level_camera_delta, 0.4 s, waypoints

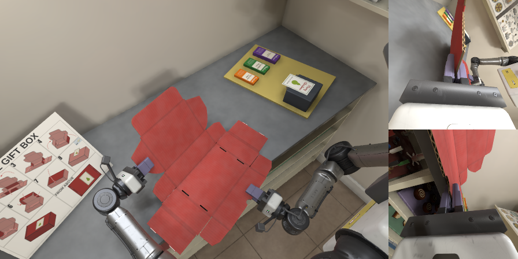R 134 864 294, -76 0 64, 6 -100 6, 3. L -219 728 351, 63 9 77, 65 -62 -45, 2. Base. Camera 880, -7 83 55, 100 8 0

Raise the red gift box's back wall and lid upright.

R497511500506501496498 L527504469528504522498 B500500500
